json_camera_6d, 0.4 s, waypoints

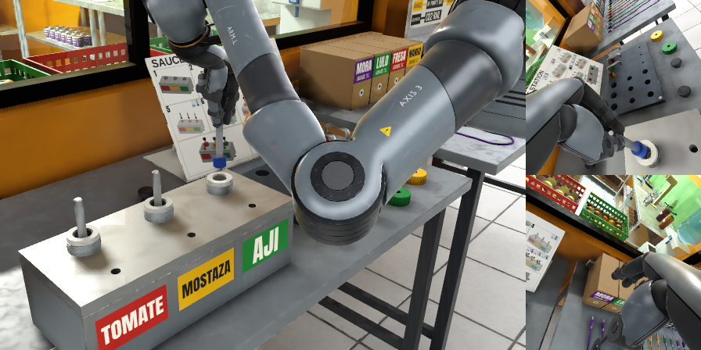R 346 -502 1258, -2 91 42, -49 -38 79, 96, tips 17 -13 122, 29 106 123, 6 107 125, -18 107 121. L -69 -96 864, -2 90 42, -39 38 -84, 1, tips 17 -37 123, 24 -52 124, 6 -57 124, -14 -43 56. Base. Camera 543, 3 -90 -43
{"right": {"position": [0.346, -0.502, 1.258], "rotation": [-0.872, 0.190, -0.452, -0.490, -0.378, 0.785], "gripper": 0.096, "thumb": [0.017, -0.013, 0.122], "index": [0.029, 0.106, 0.123], "middle": [0.006, 0.107, 0.125], "ring": [-0.018, 0.107, 0.121]}, "left": {"position": [-0.069, -0.096, 0.864], "rotation": [0.922, 0.184, -0.340, -0.386, 0.384, -0.839], "gripper": 0.001, "thumb": [0.017, -0.037, 0.123], "index": [0.024, -0.052, 0.124], "middle": [0.006, -0.057, 0.124], "ring": [-0.014, -0.043, 0.056]}, "base": [0.000, 0.000, 0.000]}

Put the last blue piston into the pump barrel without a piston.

{"right": {"position": [0.346, -0.502, 1.258], "rotation": [-0.872, 0.190, -0.452, -0.490, -0.379, 0.785], "gripper": 0.096, "thumb": [0.017, -0.013, 0.122], "index": [0.029, 0.106, 0.124], "middle": [0.006, 0.107, 0.125], "ring": [-0.018, 0.107, 0.121]}, "left": {"position": [-0.068, -0.084, 0.868], "rotation": [0.922, 0.211, -0.326, -0.387, 0.419, -0.821], "gripper": 0.000, "thumb": [0.017, -0.048, 0.119], "index": [0.024, -0.049, 0.122], "middle": [0.006, -0.049, 0.121], "ring": [-0.013, -0.043, 0.056]}, "base": [0.000, 0.000, 0.000]}
